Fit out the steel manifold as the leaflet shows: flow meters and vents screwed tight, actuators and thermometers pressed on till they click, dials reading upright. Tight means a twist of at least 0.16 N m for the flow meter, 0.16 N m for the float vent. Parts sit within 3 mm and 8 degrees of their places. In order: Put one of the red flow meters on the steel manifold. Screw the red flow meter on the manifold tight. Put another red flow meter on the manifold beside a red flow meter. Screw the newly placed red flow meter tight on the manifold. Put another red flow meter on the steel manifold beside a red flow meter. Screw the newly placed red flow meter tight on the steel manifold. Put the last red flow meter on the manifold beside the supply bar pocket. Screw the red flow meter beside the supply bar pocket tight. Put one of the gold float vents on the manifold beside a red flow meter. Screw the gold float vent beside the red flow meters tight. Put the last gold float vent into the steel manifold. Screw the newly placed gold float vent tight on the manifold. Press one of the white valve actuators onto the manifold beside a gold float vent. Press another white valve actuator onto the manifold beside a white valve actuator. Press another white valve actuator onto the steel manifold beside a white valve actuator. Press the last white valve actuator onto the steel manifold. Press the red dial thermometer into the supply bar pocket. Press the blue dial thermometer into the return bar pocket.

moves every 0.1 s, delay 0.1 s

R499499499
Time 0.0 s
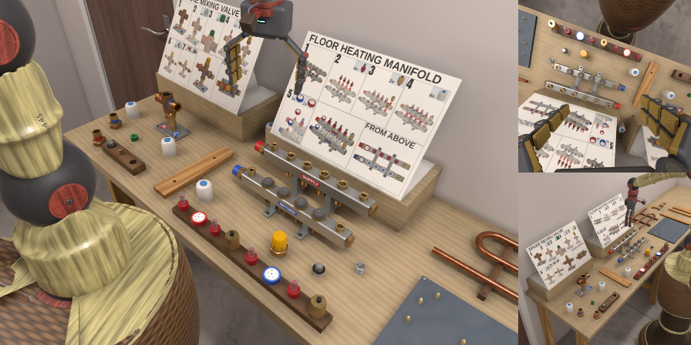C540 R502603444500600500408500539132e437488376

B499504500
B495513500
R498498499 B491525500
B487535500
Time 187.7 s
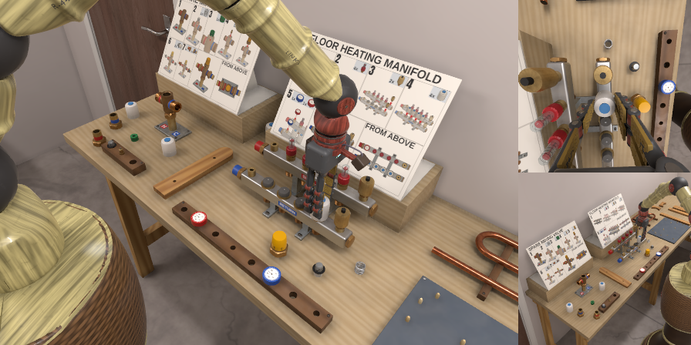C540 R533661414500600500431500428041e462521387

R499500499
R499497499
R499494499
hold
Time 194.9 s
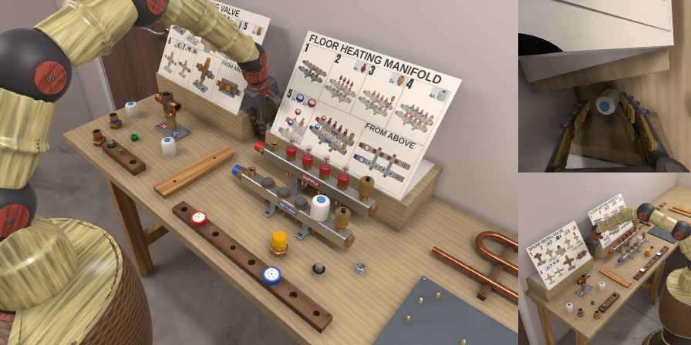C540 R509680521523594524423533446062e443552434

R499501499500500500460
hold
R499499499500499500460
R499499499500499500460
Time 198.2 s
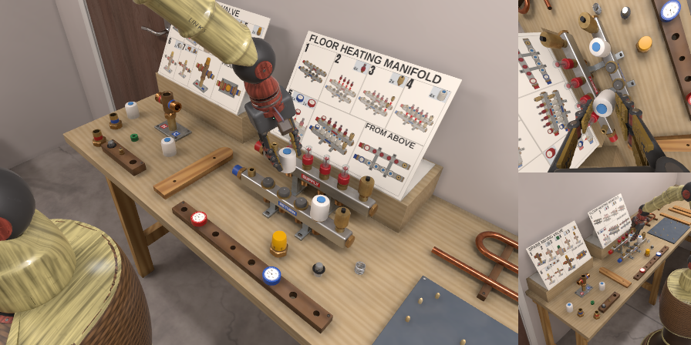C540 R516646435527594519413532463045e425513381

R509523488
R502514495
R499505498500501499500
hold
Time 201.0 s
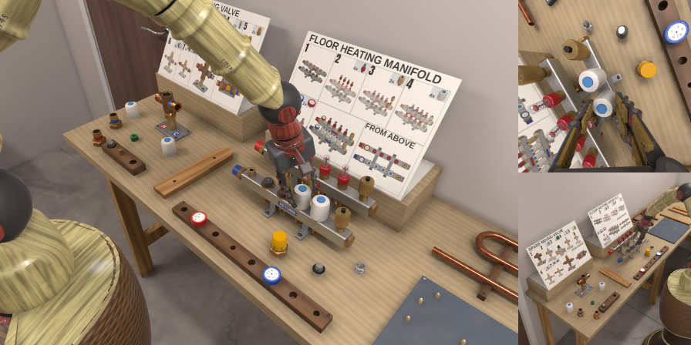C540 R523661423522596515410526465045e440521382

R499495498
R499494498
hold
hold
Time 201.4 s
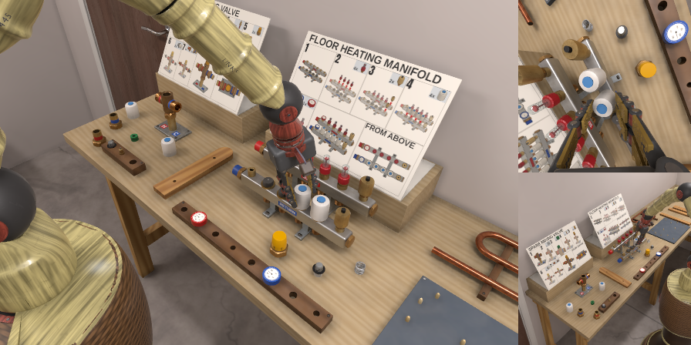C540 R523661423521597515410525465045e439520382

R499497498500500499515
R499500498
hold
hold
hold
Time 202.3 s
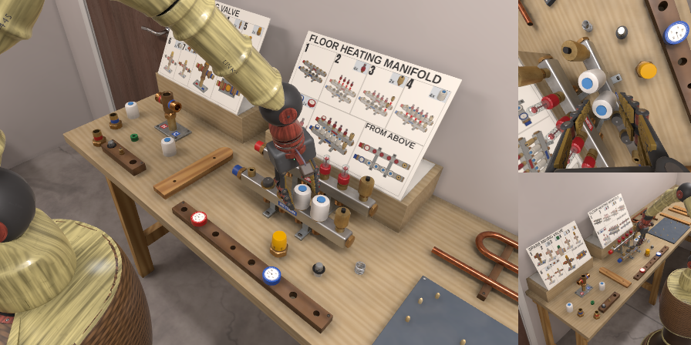C540 R523662423522596515410526465060e439521382

hold
R498489499
R496479501500501500497
R484472512
R468473523500500500497
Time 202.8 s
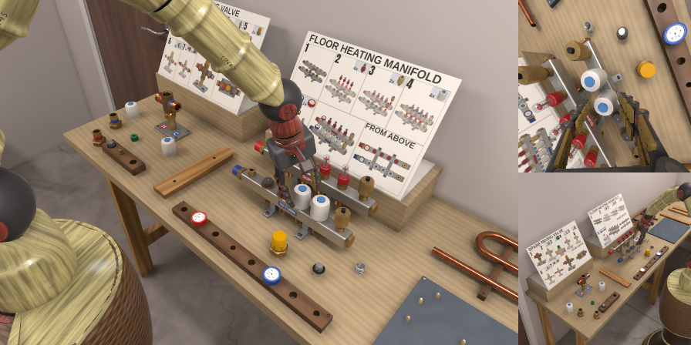C540 R523658423522596515410526465060e437519381

R455478535499498501497
R449485540498496502500
R447493543497495502500
R446496542497494503500
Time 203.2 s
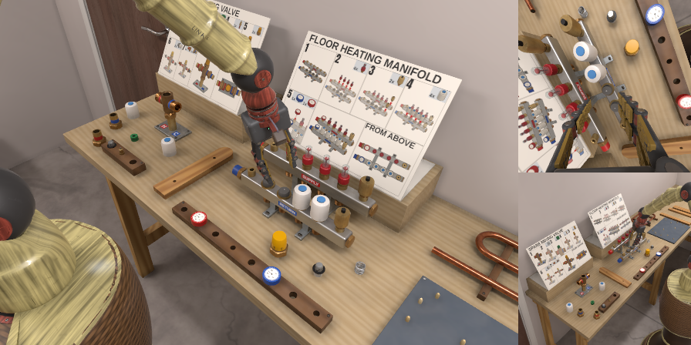C540 R507650435521597514411525463057e426514383

R445498542497493504500
R445498542497493504500
R444499543497493504500
R445499543497493504500
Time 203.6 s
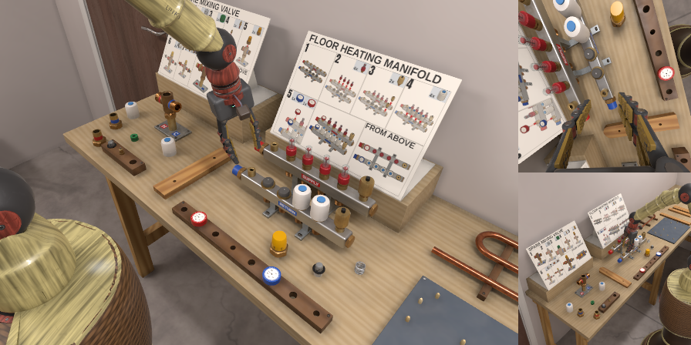C540 R486649453517598511413520454057e418513388

R445500543497493504500
R446500543498493504500
R445502543498493504500
R446504543498493504500
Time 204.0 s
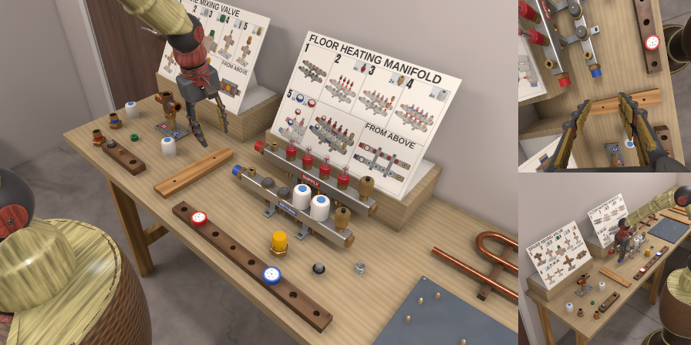C540 R464649471512599507417514446057e413513396

R446507543497493505500
R447511542498493505500
R449519540498493505500
R453525536498493504500
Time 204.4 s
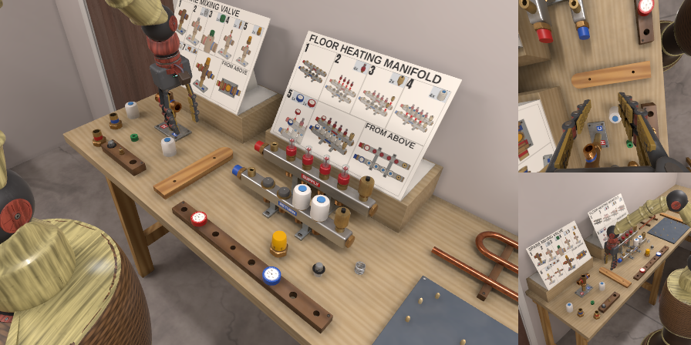C540 R443652488507600504422508438057e409517408

R465531527498493504500
R477531517499493505500
R490525507499494504500
R497515502500496503500
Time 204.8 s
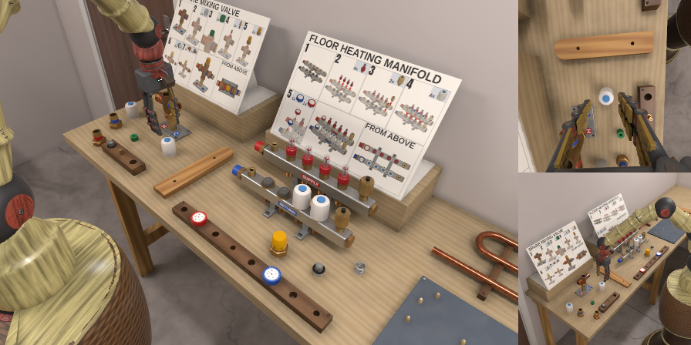C540 R428664500502600500428502431057e407525422

R500506499
hold
hold
hold
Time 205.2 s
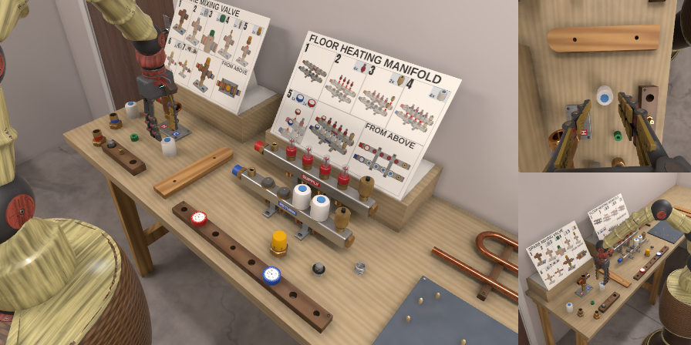C540 R427668501500600500431500428057e407528425

hold
R501499499
hold
R502499498
hold
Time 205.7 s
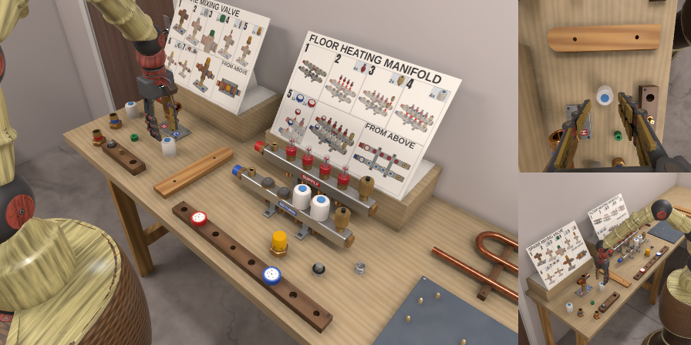C540 R427668501500600500431500428057e407528425

R502499499
hold
hold
hold
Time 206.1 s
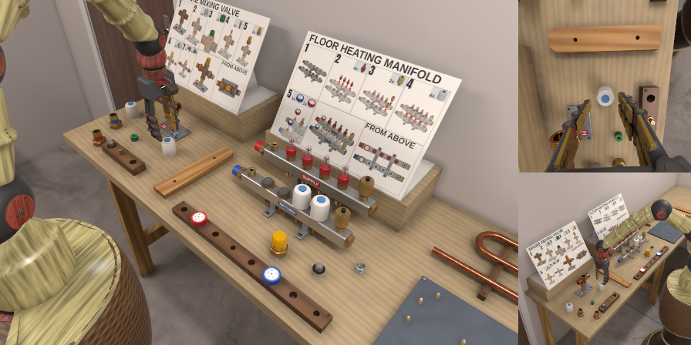C540 R427668501500600500431500428057e408528425

R501506498
R501515498
R501524498
R501525499
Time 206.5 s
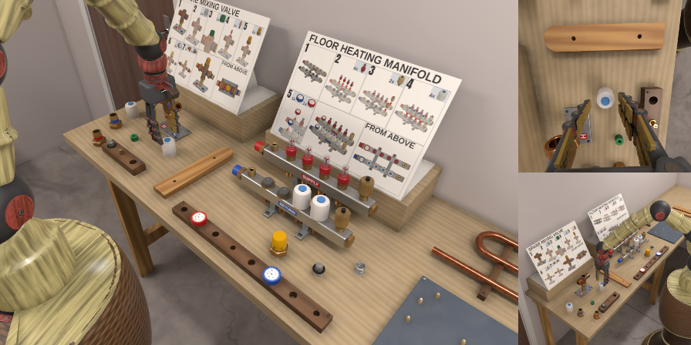C540 R427673501500600500431500428057e408530426

R500520498
R500511498500500500460
R500504498500500500460
R500501498500500500460
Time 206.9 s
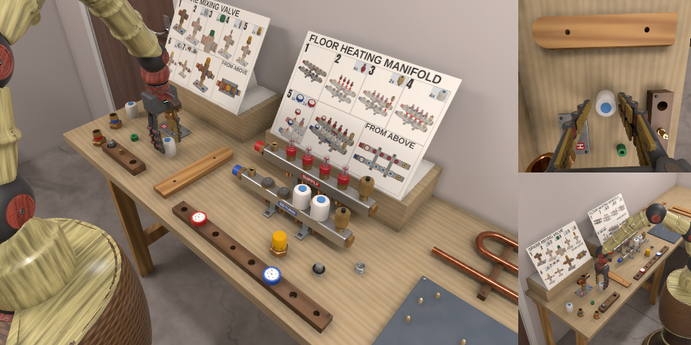C540 R427681501500600499431499428057e409534431

hold
R501499499501500500460
R501499499501500500460
R501498498500500500460
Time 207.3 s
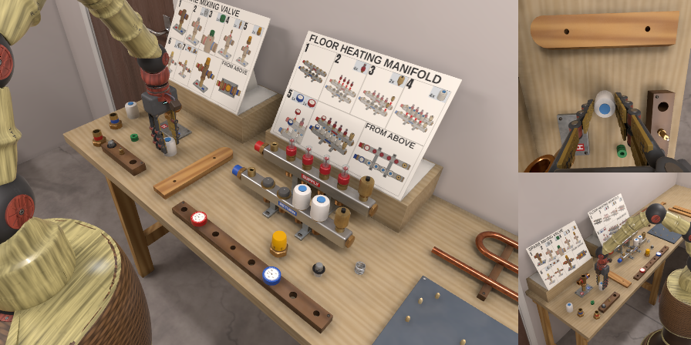C540 R427681501500600500430500428042e409534431

R500498498500500500490
R500498499500500500490
R500498499500500500490
hold
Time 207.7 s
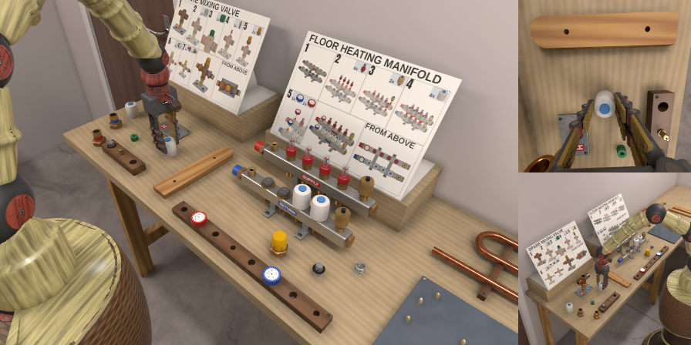C540 R427681501500600500430500428041e409534431

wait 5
R500489498
R500477498
R502459497
R506447494
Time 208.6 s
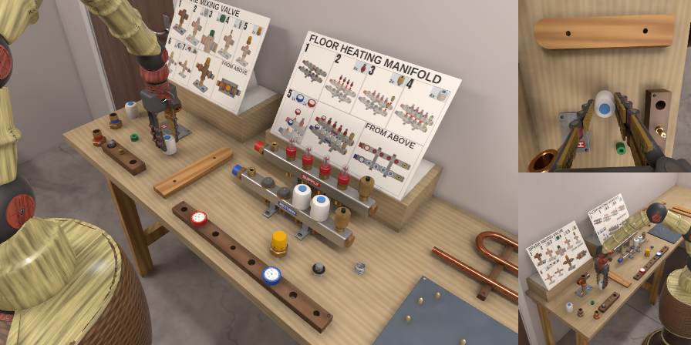C540 R427677501500600500430500428041e409532429

R520444485
R533452474
R545465465
R551475461
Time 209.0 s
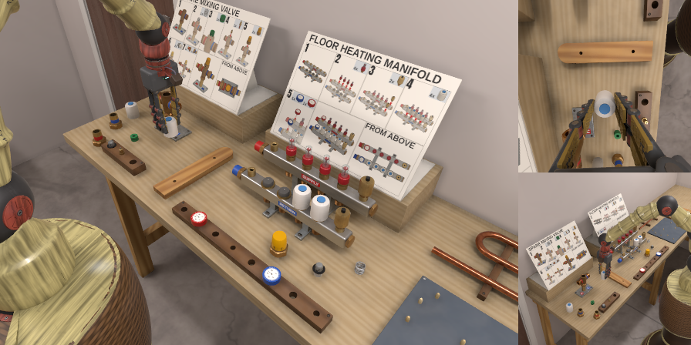C540 R434657496500600501431500428041e409522416

R554484459
R555488458
R555492457
R555495456
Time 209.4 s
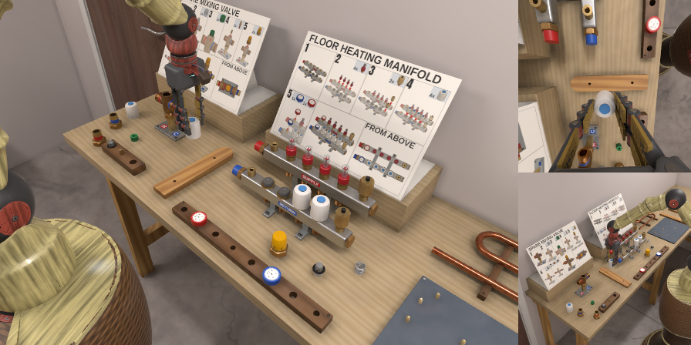C540 R454650480499600501431500428041e415517405

R556497456
R556498457
R556499457
R555499457
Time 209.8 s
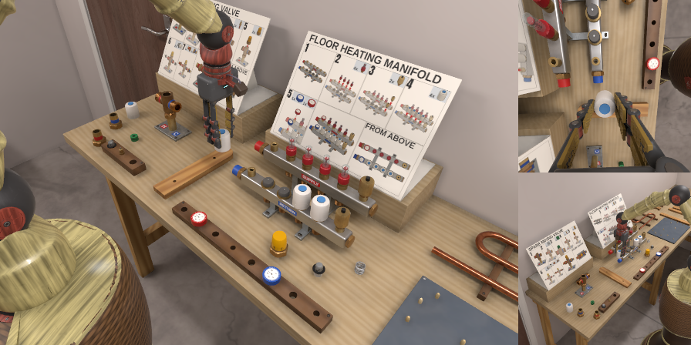C540 R476649463499600501431500428041e423516398

R554500458
R552502459
R544506465
R535508473
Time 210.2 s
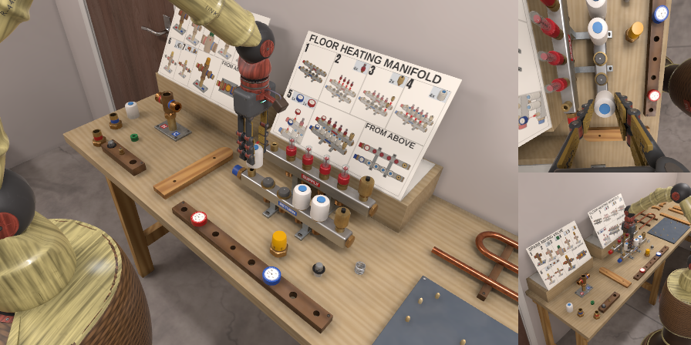C540 R498650446499600501431499428041e432517393

R520510483
R509508492
R501504497
hold
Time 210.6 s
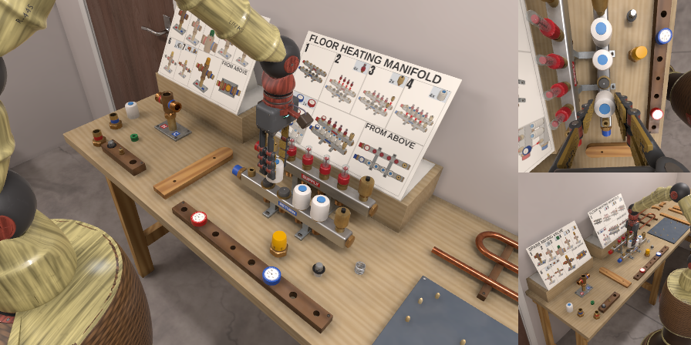C540 R508654438499600500431499428041e438520392

hold
hold
hold
hold
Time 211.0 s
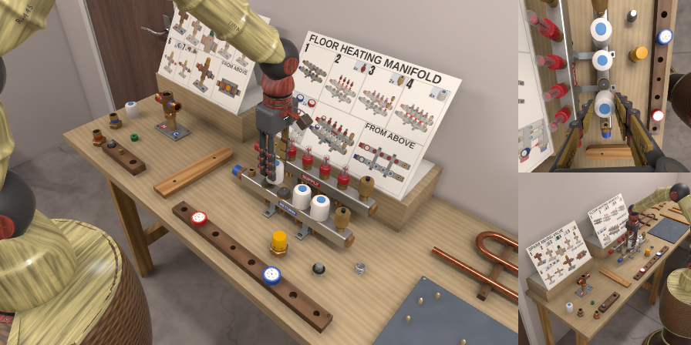C540 R508654438500600500431500428041e438520392

R498499500
hold
hold
hold
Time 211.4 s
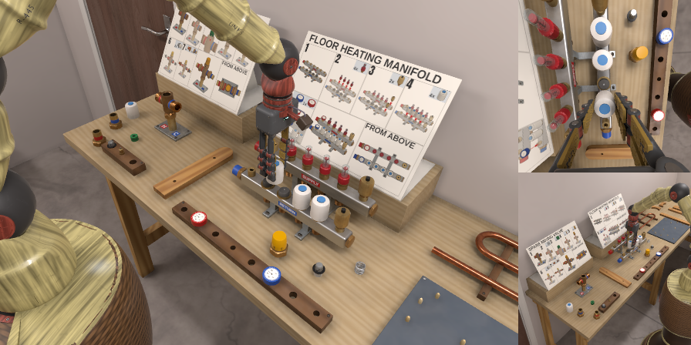C540 R508654438500600500430500428041e438520392

R502498496
R506499492
R510500488
R511501487
R509501490
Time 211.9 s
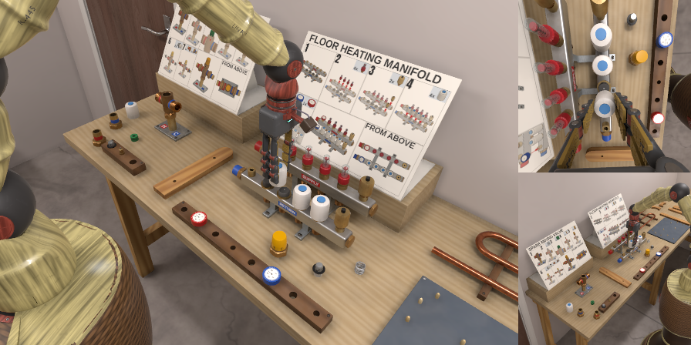C540 R510655436499600500430500428041e440521391

R506502493
R502503497
R499505499
R498506500
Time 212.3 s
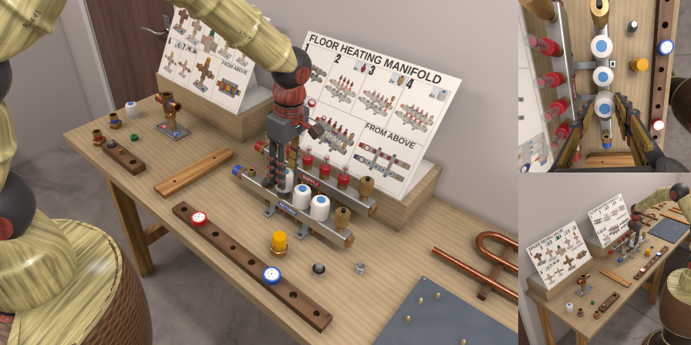C540 R514656433499600500431500428041e442522391

R498506499
R499506499
R499506499
R499508499
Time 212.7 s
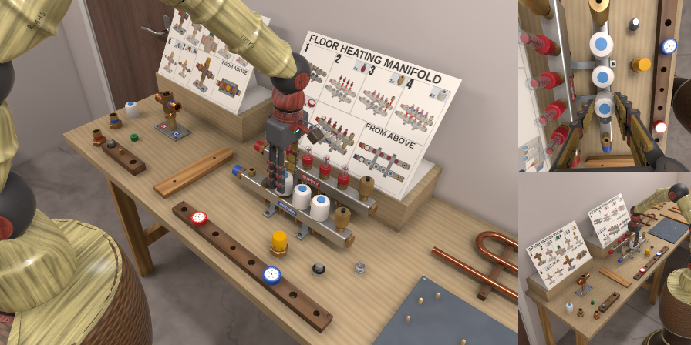C540 R513660433500600500431500428041e443523391

R498510500
R498511500
R498514500
R498515500
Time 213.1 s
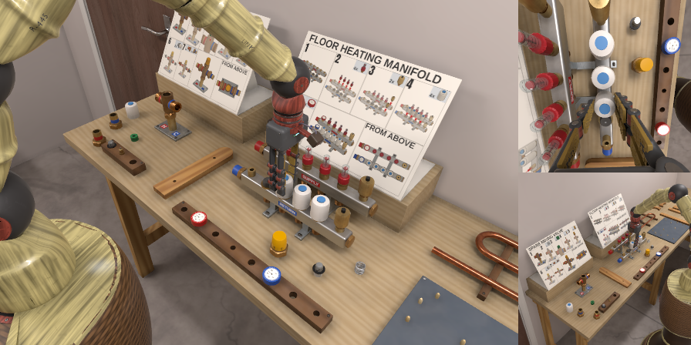C540 R514661433500600500430500428041e445524392

R498513499
R498507499
R498501499
R498497499
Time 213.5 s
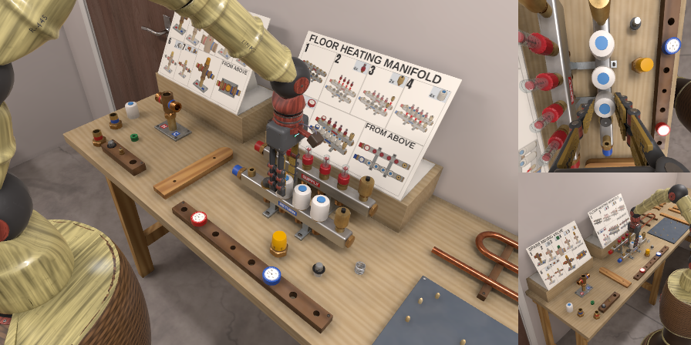C540 R514662433500600500430500428041e445525392

R498494499
hold
hold
R498497500500500500513
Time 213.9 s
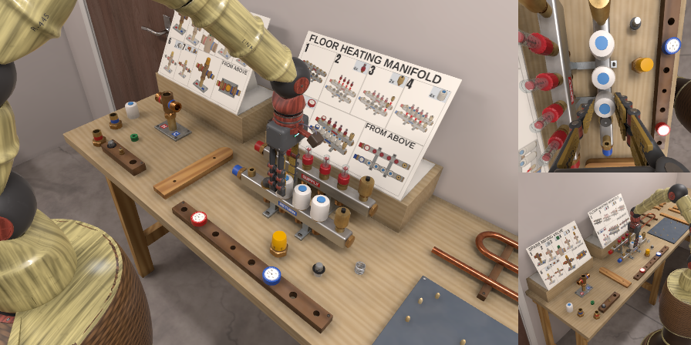C540 R514661433500600500430500428041e444524392

R498499500
R498500500
hold
hold
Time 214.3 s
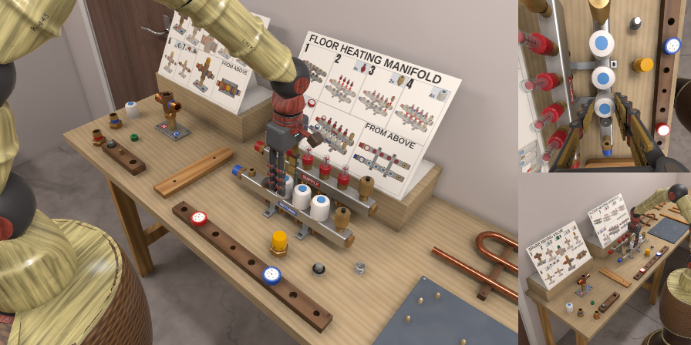C540 R514662433500600500430500428041e444524392

hold
hold
hold
hold
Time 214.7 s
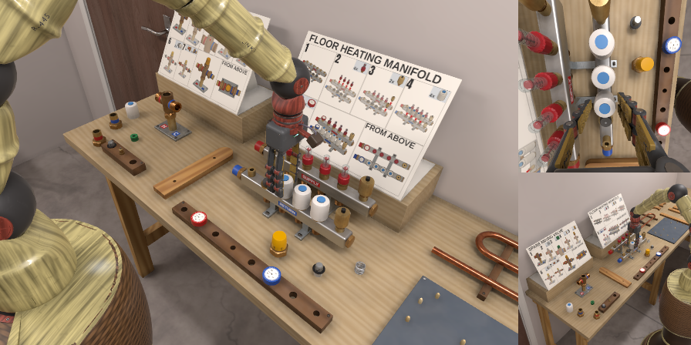C540 R514662433500600500430500428054e444524392

R498489499
R498479500
R494466504
R487461509500500500504
R473465523
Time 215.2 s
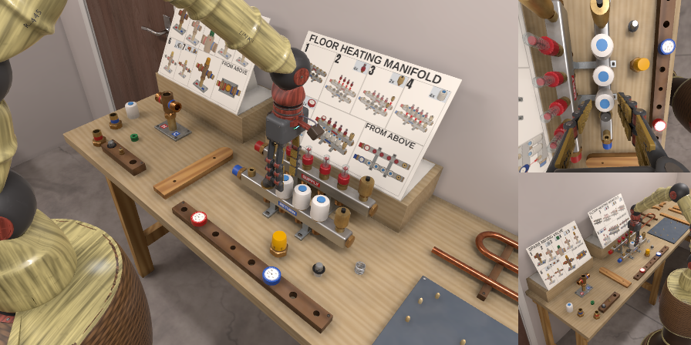C540 R513655434500600500430500428054e441521390

R460476536
R451488545
R449493547
R449497546
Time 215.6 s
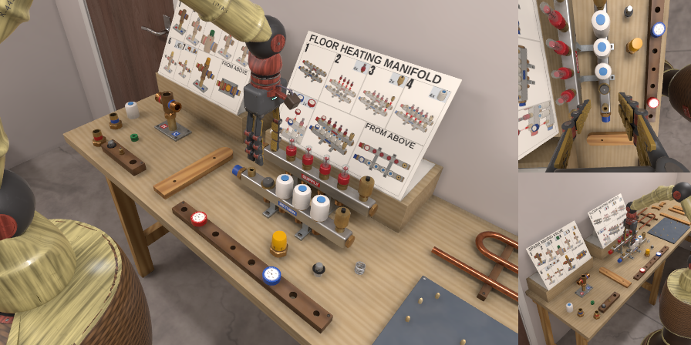C540 R500645446501600500430500428058e431516392

R449499545
R449500546
R448499546
R448499546
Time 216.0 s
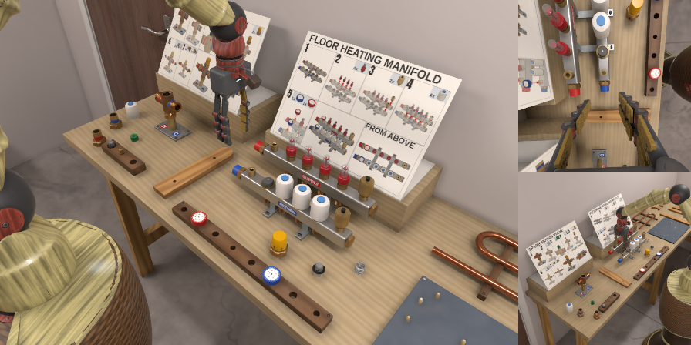C540 R480644465501600499430500428058e423516399

R449499546
R450500547
R450499547
R449500546
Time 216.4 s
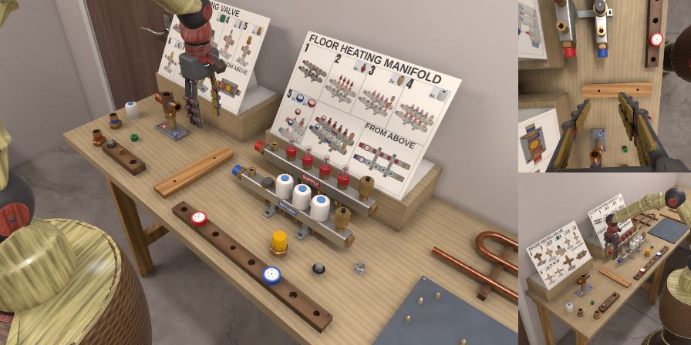C540 R460644485501600499430500428058e416517407

R449499546501499501500
R450499546
R451499546
R451499546
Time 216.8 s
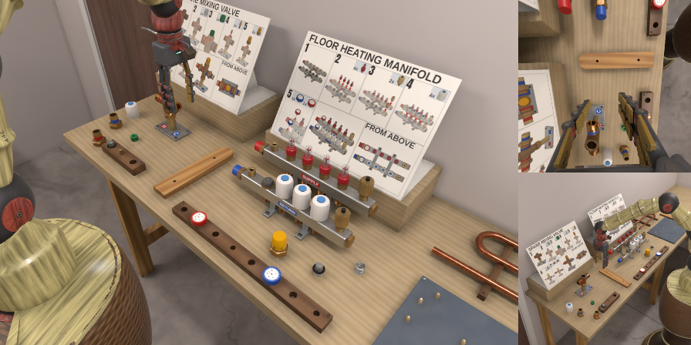C540 R439644504501600499431500428058e410521418

R450499546
R450499546
R451499546
R451500546
